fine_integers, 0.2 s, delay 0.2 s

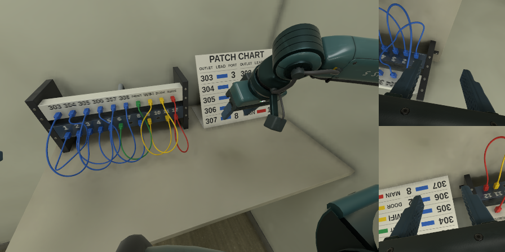R 414 -254 202, 52 0 -85, -1 100 0, 57. L 425 321 199, 64 0 -77, 0 100 0, 58. Base. Head -17 39. Camera 111 -25 445, 74 -23 -63, -30 -95 0
41417,-25430,20227,-82,25939,-2,5739,42496,32128,19870,-38,24485,-30,5823,0,0,0,-3013,6810

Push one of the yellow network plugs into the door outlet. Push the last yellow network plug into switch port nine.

41325,-25602,20226,-101,25950,-48,6038,42537,32125,19856,-37,24486,-18,5823,2,-2,0,-3007,6807
